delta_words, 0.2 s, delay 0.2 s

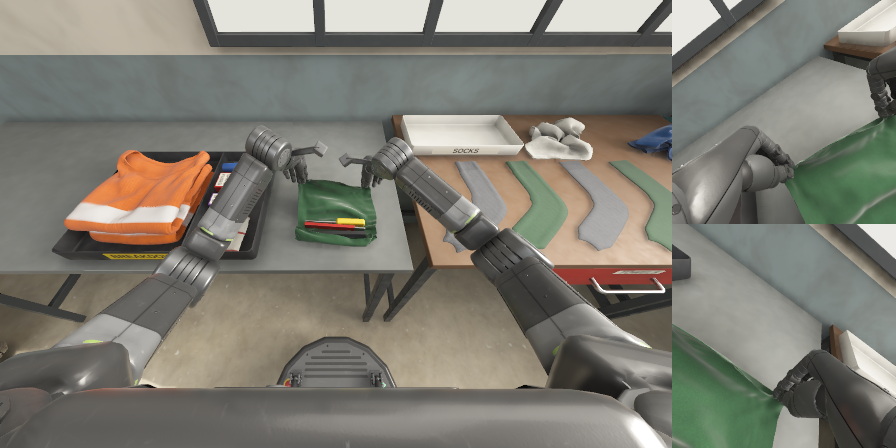R 95 516 518, -8 100 4, 0 -4 100, 0, tips 13 48 123, 22 49 125, 5 53 126, -13 47 122, -28 49 109. L -101 476 500, 11 99 3, 0 3 -100, 0, tips 16 -45 125, 22 -55 127, 4 -44 124, -13 -47 121, -28 -49 109. Base. Head 0 52. Camera 562, 0 82 57, 100 0 0

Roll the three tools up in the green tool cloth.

R left 1 down 24 away 8 tipright 1t509539473i496475486m500484491r500501500l500501500 L down 10 away 8 tipaway 0 open 1t506454470i496532484m502509494r500500500l500500500
